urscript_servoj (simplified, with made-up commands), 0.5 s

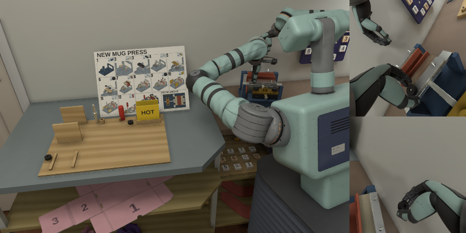R joints 138 72 -102 96 -111 76 -147, 634 -200 212, 0 0 -100, 100 0 0, 17, tips 13 23 105, 18 54 105, 3 52 105. L joints 105 33 -56 101 96 -100 81, 528 -78 136, 0 1 -100, -79 61 1, 34, tips 13 -16 105, 18 -62 105, 4 -63 105. Torso joints 112. Base. Camera -412 688 688, 78 -30 -54, -38 -93 -3
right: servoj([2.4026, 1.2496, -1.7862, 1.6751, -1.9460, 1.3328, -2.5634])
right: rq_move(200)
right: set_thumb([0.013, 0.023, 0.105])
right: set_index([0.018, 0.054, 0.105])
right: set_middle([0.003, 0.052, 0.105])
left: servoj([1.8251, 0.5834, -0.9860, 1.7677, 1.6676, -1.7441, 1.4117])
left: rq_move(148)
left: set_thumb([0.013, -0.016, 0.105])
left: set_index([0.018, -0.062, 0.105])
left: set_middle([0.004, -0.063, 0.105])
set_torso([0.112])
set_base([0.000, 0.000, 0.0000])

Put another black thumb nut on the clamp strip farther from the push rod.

right: servoj([2.4031, 1.2475, -1.7861, 1.6736, -1.9463, 1.3333, -2.5629])
right: rq_move(247)
right: set_thumb([0.015, 0.035, 0.101])
right: set_index([0.017, 0.045, 0.103])
right: set_middle([0.003, 0.049, 0.104])
left: servoj([2.1583, 0.4811, -1.3358, 1.6409, 1.9300, -2.0663, 2.4641])
left: set_thumb([0.014, -0.016, 0.105])
